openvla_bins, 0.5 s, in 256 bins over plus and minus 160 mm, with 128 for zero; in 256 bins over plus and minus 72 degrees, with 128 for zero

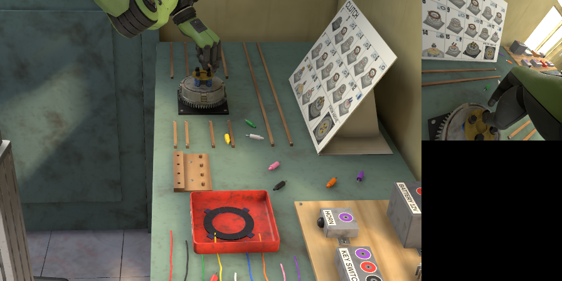R -4 -200 1642, 8 84 54, 73 32 -61, 6, tips 16 32 125, 16 62 126, 7 44 67, -10 42 59. Base. Camera 814, 3 -85 -53

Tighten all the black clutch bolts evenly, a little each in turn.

127 121 138 101 41 83 14 127 128 128 128 128 128 128 127 131 128 127 131 128 128 128
